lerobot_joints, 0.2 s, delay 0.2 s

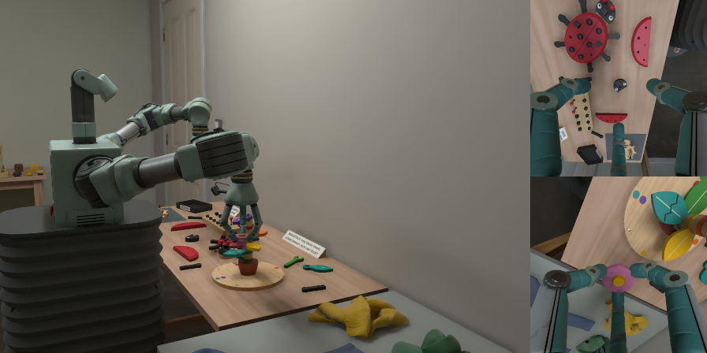R joints 116 55 -108 124 -108 102 -150, 398 -258 177, 0 0 -100, 100 7 0, 34, tips 0 -25 145, 22 12 145, -23 12 146. L joints 118 44 -96 112 -106 116 -117, 426 201 266, 0 0 -100, -84 -55 0, 81, tips 0 48 147, 42 -24 146, -42 -24 147. Torso joints 315. Base. Camera -71 -1409 549, 42 89 -17, 91 -42 1
{"right_j1.pos": 116.2, "right_j2.pos": 55.1, "right_j3.pos": -108.5, "right_j4.pos": 124.2, "right_j5.pos": -107.7, "right_j6.pos": 101.6, "right_j7.pos": -149.5, "right_grip.pos": 24, "right_thumb_x.pos": 0.0, "right_thumb_y.pos": -25.0, "right_thumb_z.pos": 145.1, "right_index_x.pos": 21.8, "right_index_y.pos": 12.2, "right_index_z.pos": 145.2, "right_middle_x.pos": -22.6, "right_middle_y.pos": 12.1, "right_middle_z.pos": 145.6, "left_j1.pos": 117.6, "left_j2.pos": 43.8, "left_j3.pos": -95.9, "left_j4.pos": 112.2, "left_j5.pos": -105.8, "left_j6.pos": 116.4, "left_j7.pos": -117.4, "left_grip.pos": 57, "left_thumb_x.pos": 0.0, "left_thumb_y.pos": 48.4, "left_thumb_z.pos": 146.6, "left_index_x.pos": 41.6, "left_index_y.pos": -24.2, "left_index_z.pos": 146.5, "left_middle_x.pos": -42.2, "left_middle_y.pos": -24.3, "left_middle_z.pos": 146.5, "t1.pos": 315.5, "forward.pos": 0.0, "left.pos": 0.0, "turn_left.pos": 0.0}

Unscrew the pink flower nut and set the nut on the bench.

{"right_j1.pos": 105.6, "right_j2.pos": 67.9, "right_j3.pos": -114.5, "right_j4.pos": 130.3, "right_j5.pos": -120.3, "right_j6.pos": 93.9, "right_j7.pos": -135.7, "right_grip.pos": 14, "right_thumb_x.pos": 0.0, "right_thumb_y.pos": -7.1, "right_thumb_z.pos": 137.1, "right_index_x.pos": -3.8, "right_index_y.pos": -0.7, "right_index_z.pos": 130.5, "right_middle_x.pos": 3.5, "right_middle_y.pos": -1.4, "right_middle_z.pos": 130.7, "left_j1.pos": 117.6, "left_j2.pos": 43.8, "left_j3.pos": -96.0, "left_j4.pos": 112.1, "left_j5.pos": -105.8, "left_j6.pos": 116.4, "left_j7.pos": -117.5, "left_grip.pos": 57, "left_thumb_x.pos": 0.0, "left_thumb_y.pos": 48.3, "left_thumb_z.pos": 146.6, "left_index_x.pos": 41.7, "left_index_y.pos": -24.1, "left_index_z.pos": 146.6, "left_middle_x.pos": -42.7, "left_middle_y.pos": -24.1, "left_middle_z.pos": 146.6, "t1.pos": 315.5, "forward.pos": -0.1, "left.pos": -0.1, "turn_left.pos": 0.0}
